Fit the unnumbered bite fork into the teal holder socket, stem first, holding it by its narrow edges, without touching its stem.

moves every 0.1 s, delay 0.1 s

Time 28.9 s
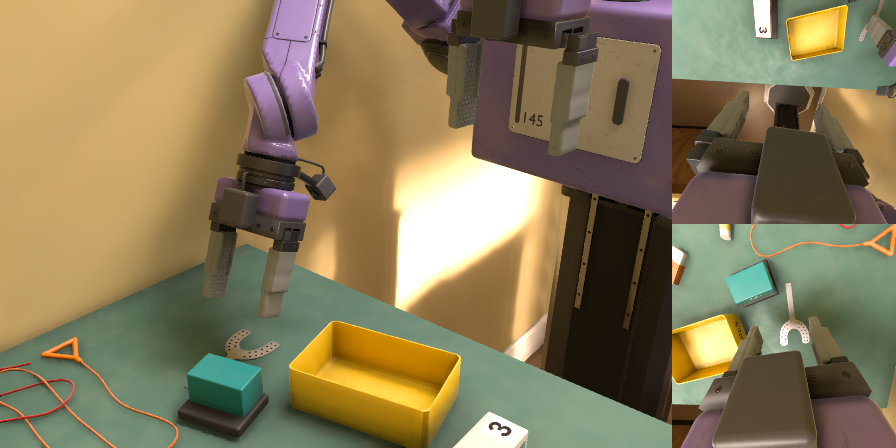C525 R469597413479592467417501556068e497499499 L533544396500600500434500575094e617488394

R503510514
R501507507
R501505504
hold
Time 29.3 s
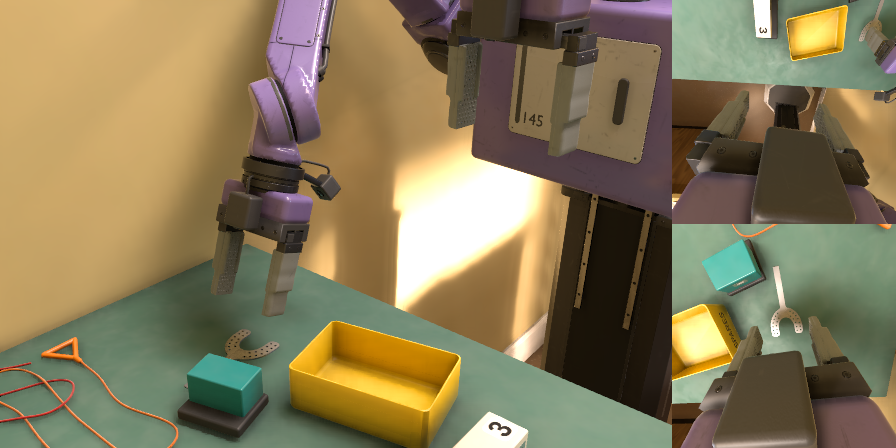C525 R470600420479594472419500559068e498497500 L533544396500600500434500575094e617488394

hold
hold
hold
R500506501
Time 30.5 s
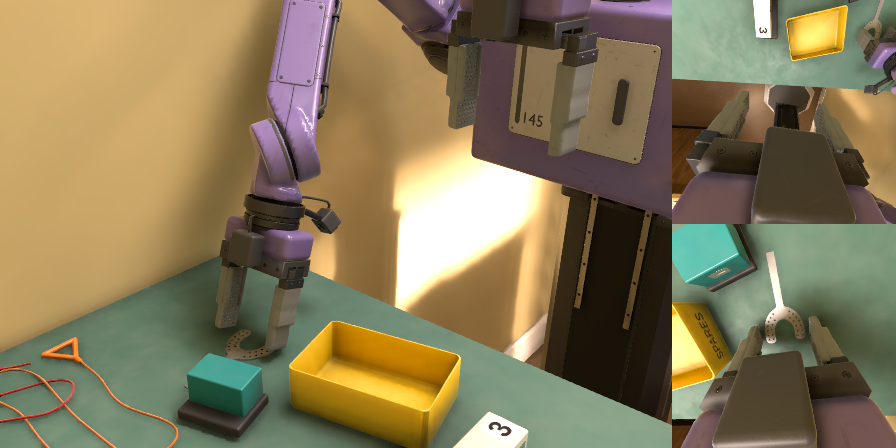C525 R470612421480594473419500559068e497502495 L533544396500600500434500575094e617488394

R500505500
hold
hold
hold
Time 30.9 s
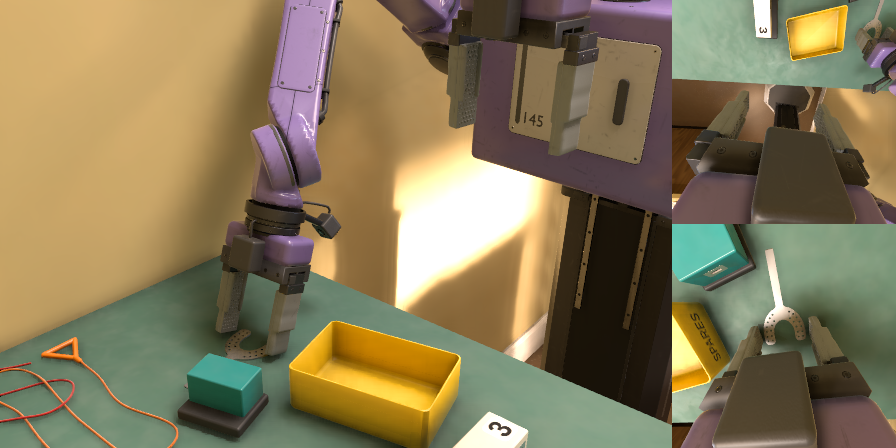C525 R470613421480594472419500559068e497503494 L534544396500600500434500575094e617488394

hold
R500501500500500500497
hold
R500501500500500500497
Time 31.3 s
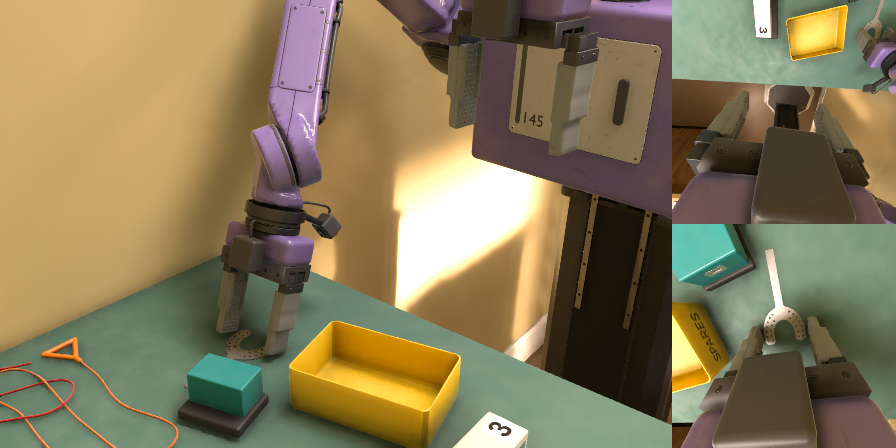C525 R470613421480594472419500559065e497503494 L534544396500600500434500575094e617488394

hold
R500501500500500500497
hold
R500501500500500500497
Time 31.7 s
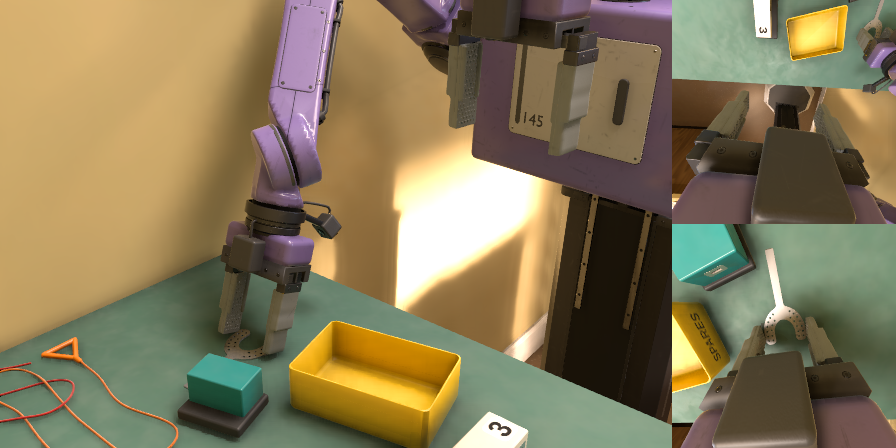C525 R470613421480594472419500559060e497503494 L534544396500600500434500575094e617488394

hold
hold
R500501500500500500496
R500501500500500500508
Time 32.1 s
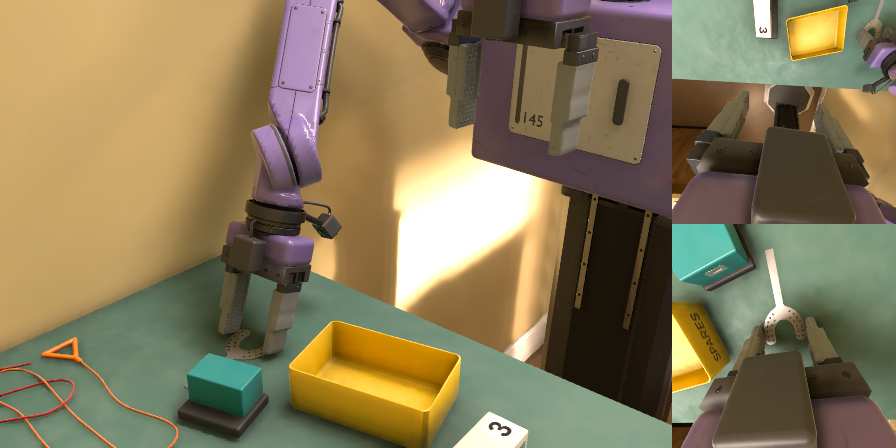C525 R470613421480594472419500559059e497503494 L534544396500600500434500575094e617488394

hold
hold
hold
hold
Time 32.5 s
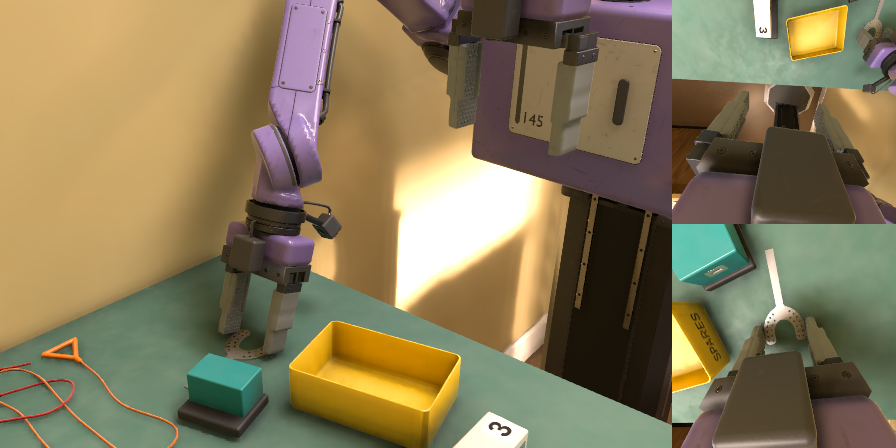C525 R470613421480594472419500559060e497503494 L534544396500600500434500575094e617488394

hold
Re505498495
Re509496492
hold
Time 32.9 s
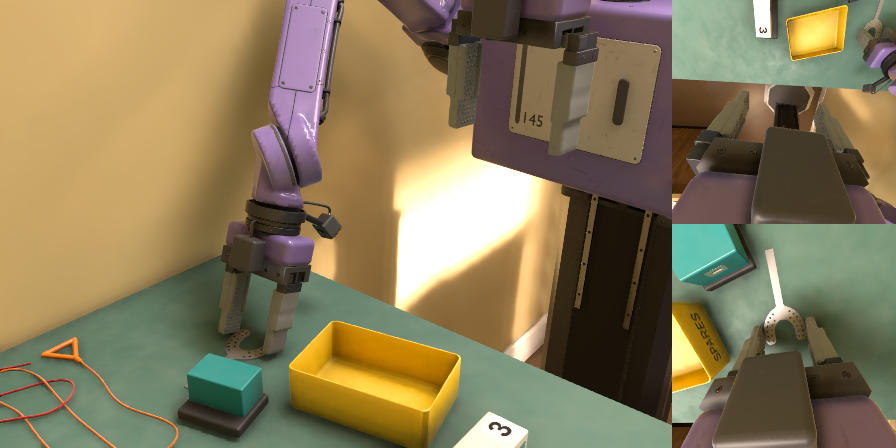C525 R470613421480594472419500559060e497503494 L533544396500600500434500575094e617488394

hold
hold
hold
R499501500500500500490
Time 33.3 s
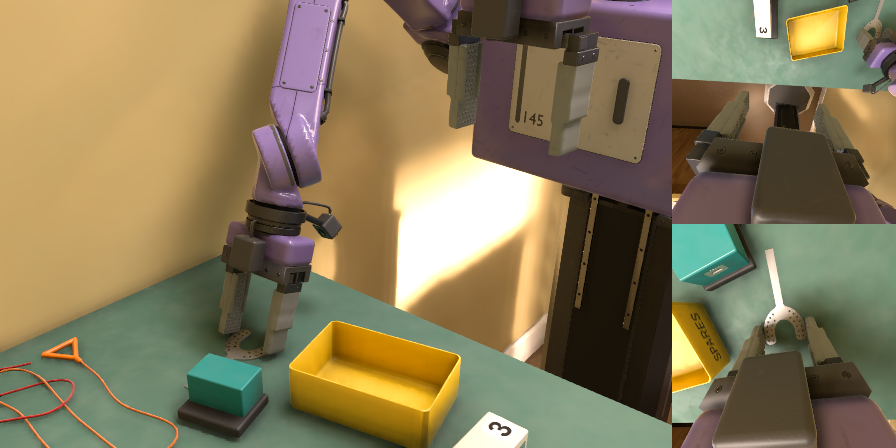C525 R470613421480594472419500559060e500502492 L534544396500600500434500575094e617488394

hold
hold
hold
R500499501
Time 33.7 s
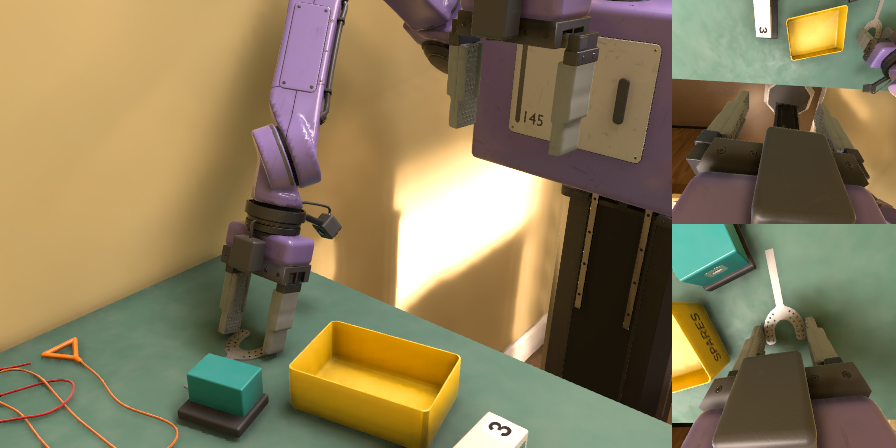C525 R470613421480594472419500559059e500502492 L534544396500600500434500575094e617488394

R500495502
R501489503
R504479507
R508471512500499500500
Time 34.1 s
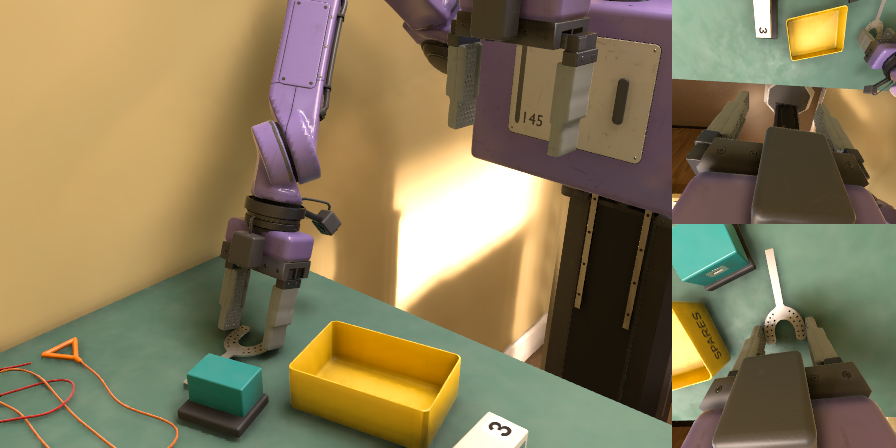C525 R470611421480594472419500559059e500501493 L533544396500600500434500575094e617488394

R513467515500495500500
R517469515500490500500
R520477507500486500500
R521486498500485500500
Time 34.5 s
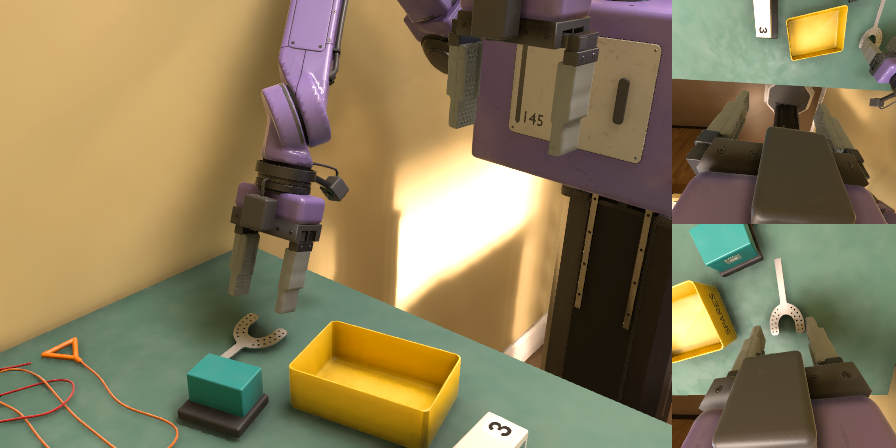C525 R474602426481594471416500554060e501494500 L534544396500600500434500575094e617488394

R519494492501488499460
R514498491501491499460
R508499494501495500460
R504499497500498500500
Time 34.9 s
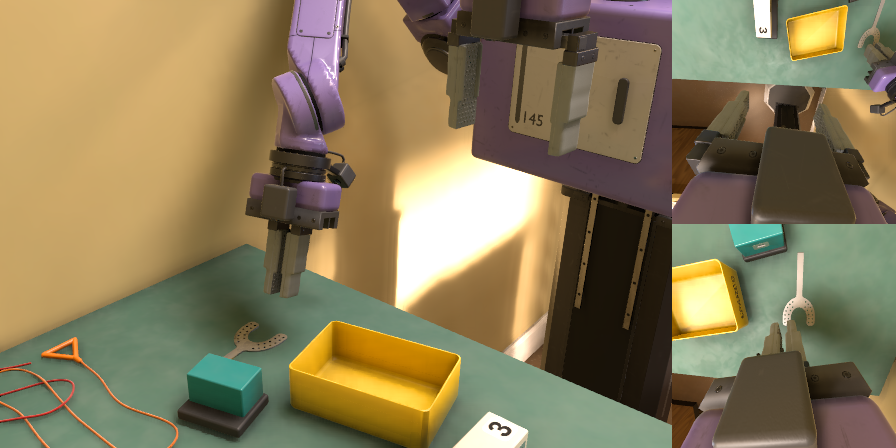C525 R480599424485594469410500543000e500493504 L533544396500600500434500575094e617488394

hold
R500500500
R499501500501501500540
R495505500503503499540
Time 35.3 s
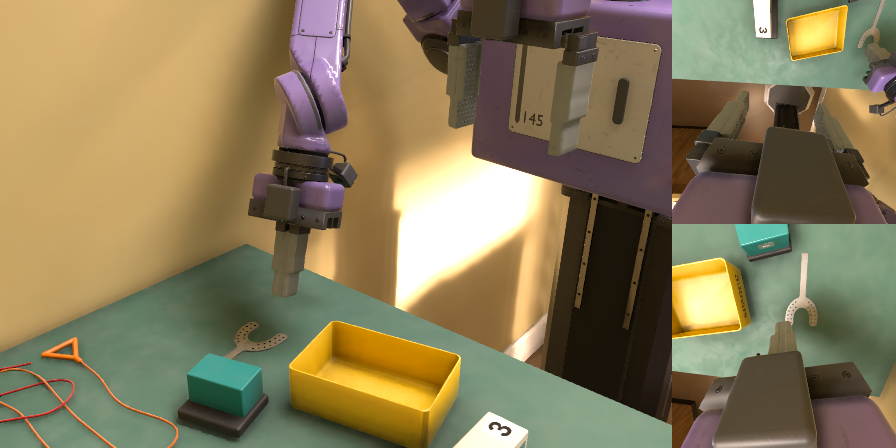C525 R480599423485594469409500542000e500493503 L533544396500600500434500575094e617488394

R491510501505505497540
R486516501508508495531
R483520502510511493500
R482524502511512493500
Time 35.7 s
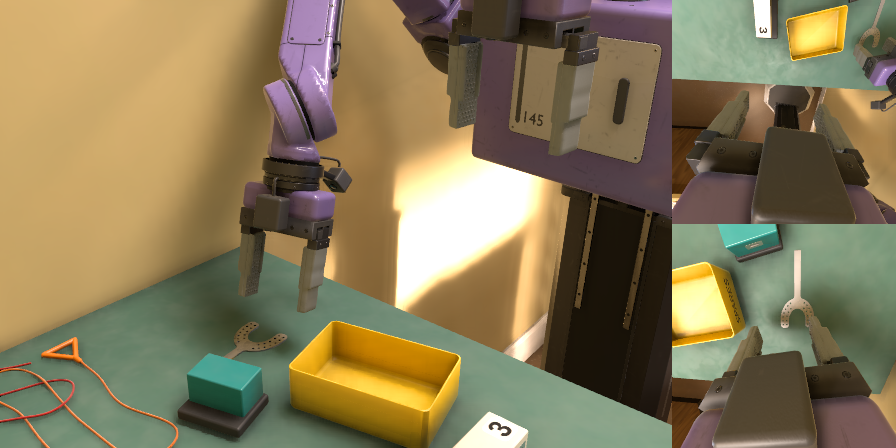C525 R477602423487596475412500547068e499496501 L534544396500600500434500575094e617488394

R485525502510511494500
R490523501507508496500
R494520501
R497515500
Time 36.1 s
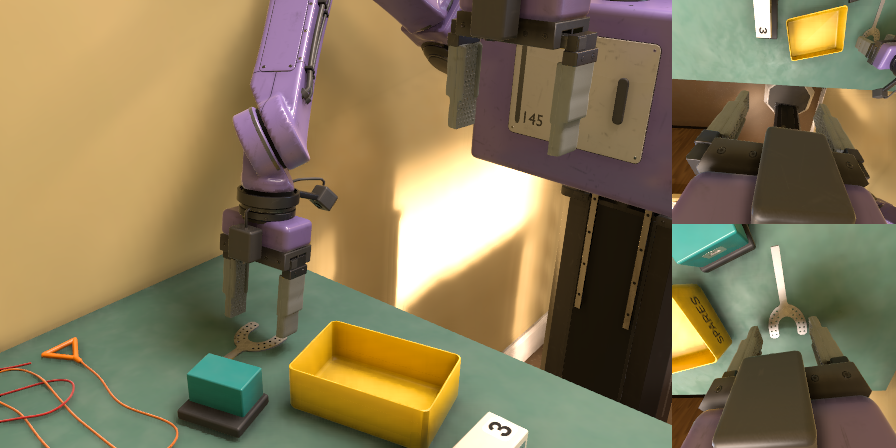C525 R473610424491599487418500557068e495504496 L533544396500600500434500575094e617488394

R499511500
R500508500
R500505500
hold
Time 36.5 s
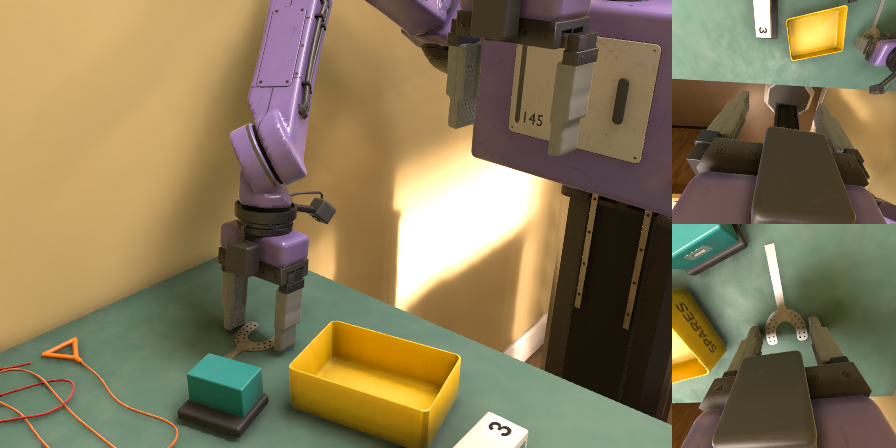C525 R472614424491599488418500558068e495506494 L533544396500600500434500575094e617488394

hold
R500501500500500500497
hold
R500501500500500500497
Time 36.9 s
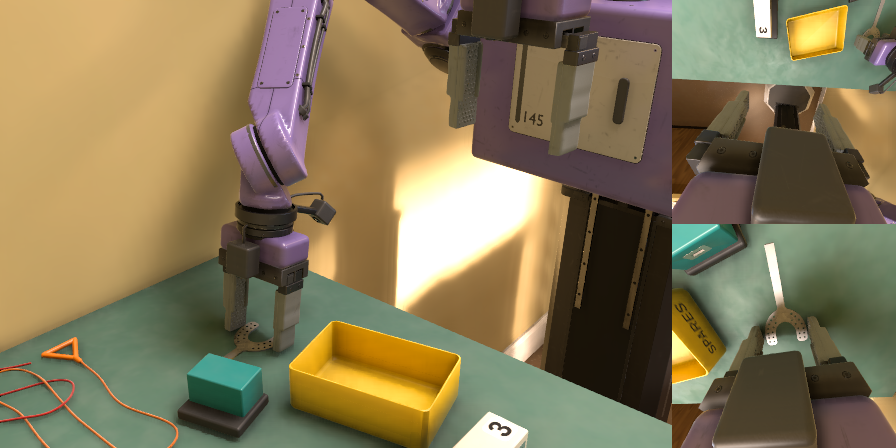C525 R472614424491599487418500558065e495506493 L534544396500600500434500575094e617488394

hold
R500501500500500500497
hold
R500501500500500500497
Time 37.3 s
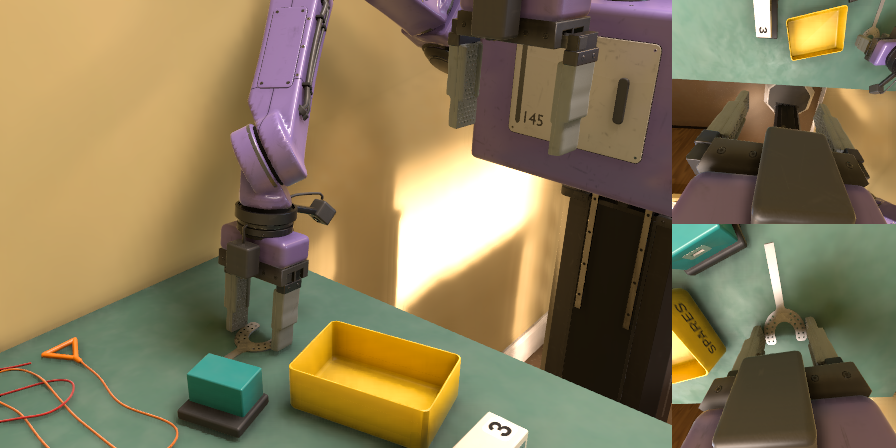C525 R472614424491599487418500558060e495506493 L534544396500600500434500575094e617488394

hold
hold
R500501500500500500496
R500501500500500500508
